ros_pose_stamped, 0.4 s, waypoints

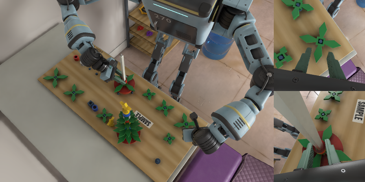R 443 -88 91, -25 66 -71, 94 35 0, 27. L 509 309 68, -42 -31 -85, -58 82 -1, 37. Base. Camera 924 277 1007, -43 -26 -86, -51 86 -1
right_pose: {position: {x: 0.4429, y: -0.0882, z: 0.0914}, orientation: {x: -0.528, y: -0.759, z: -0.215, w: 0.312}}
right_gripper: {position: 0.0266}
left_pose: {position: {x: 0.5092, y: 0.3086, z: 0.0679}, orientation: {x: 0.291, y: -0.917, z: 0.087, w: 0.258}}
left_gripper: {position: 0.0374}
base: {forward: 0.0000, left: 0.0000, turn_left: 0.000}

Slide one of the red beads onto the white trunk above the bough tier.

right_pose: {position: {x: 0.4412, y: -0.0892, z: 0.0854}, orientation: {x: -0.534, y: -0.756, z: -0.214, w: 0.311}}
right_gripper: {position: 0.0426}
left_pose: {position: {x: 0.5091, y: 0.3085, z: 0.0678}, orientation: {x: 0.293, y: -0.916, z: 0.089, w: 0.258}}
base: {forward: -0.0002, left: 0.0000, turn_left: 0.000}
